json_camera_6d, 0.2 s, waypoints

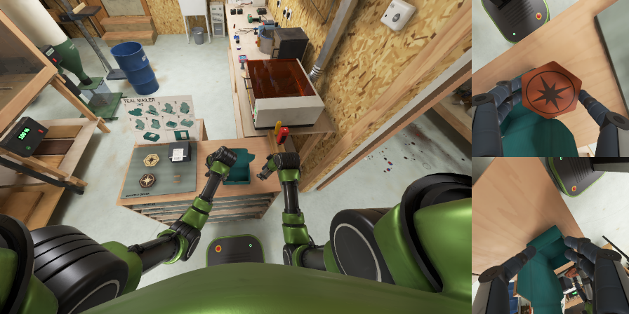R 141 80 838, -42 49 76, -43 64 -64, 43, tips 0 -31 145, 12 30 146, -12 30 146. L -101 89 874, 1 53 85, -86 -42 28, 82, tips 0 50 146, 12 -49 147, -12 -49 147. Base. Camera 1761, 0 -53 -85
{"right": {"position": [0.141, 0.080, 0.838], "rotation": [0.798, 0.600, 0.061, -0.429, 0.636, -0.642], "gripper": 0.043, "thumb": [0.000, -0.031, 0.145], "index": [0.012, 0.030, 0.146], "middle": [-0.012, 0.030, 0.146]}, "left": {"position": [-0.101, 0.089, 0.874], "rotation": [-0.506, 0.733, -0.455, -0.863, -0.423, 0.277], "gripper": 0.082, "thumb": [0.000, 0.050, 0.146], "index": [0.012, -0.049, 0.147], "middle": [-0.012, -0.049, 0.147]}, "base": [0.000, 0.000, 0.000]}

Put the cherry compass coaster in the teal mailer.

{"right": {"position": [0.141, 0.080, 0.838], "rotation": [0.797, 0.600, 0.062, -0.428, 0.635, -0.643], "gripper": 0.044, "thumb": [0.000, -0.031, 0.145], "index": [0.012, 0.030, 0.147], "middle": [-0.012, 0.030, 0.146]}, "left": {"position": [-0.042, 0.080, 0.883], "rotation": [-0.520, 0.723, -0.455, -0.854, -0.429, 0.294], "gripper": 0.067, "thumb": [0.000, 0.038, 0.146], "index": [0.012, -0.039, 0.147], "middle": [-0.012, -0.039, 0.147]}, "base": [0.000, 0.000, 0.000]}
